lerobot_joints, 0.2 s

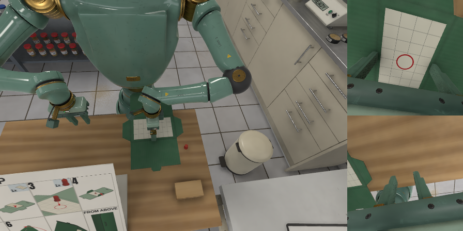R joints 50 53 -60 133 106 -119 110, 336 -199 102, -1 7 -100, 2 -100 -7, 35. L joints 78 25 -108 115 89 -90 35, 332 72 15, 0 1 -100, -100 -2 0, 110. Torso joints 334. Base. Camera 724 64 727, -53 13 -84, 12 99 8
{"right_j1.pos": 49.7, "right_j2.pos": 52.7, "right_j3.pos": -60.0, "right_j4.pos": 133.0, "right_j5.pos": 105.6, "right_j6.pos": -119.1, "right_j7.pos": 109.9, "right_grip.pos": 32, "left_j1.pos": 78.3, "left_j2.pos": 24.7, "left_j3.pos": -108.2, "left_j4.pos": 115.5, "left_j5.pos": 89.3, "left_j6.pos": -90.0, "left_j7.pos": 34.5, "left_grip.pos": 100, "t1.pos": 334.4, "forward.pos": 0.0, "left.pos": 0.0, "turn_left.pos": 0.0}

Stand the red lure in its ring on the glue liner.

{"right_j1.pos": 49.9, "right_j2.pos": 52.7, "right_j3.pos": -60.0, "right_j4.pos": 133.0, "right_j5.pos": 105.8, "right_j6.pos": -119.1, "right_j7.pos": 109.9, "right_grip.pos": 32, "left_j1.pos": 81.4, "left_j2.pos": 25.3, "left_j3.pos": -107.5, "left_j4.pos": 118.1, "left_j5.pos": 92.7, "left_j6.pos": -91.4, "left_j7.pos": 36.2, "left_grip.pos": 100, "t1.pos": 334.5, "forward.pos": 0.2, "left.pos": 0.1, "turn_left.pos": 0.0}
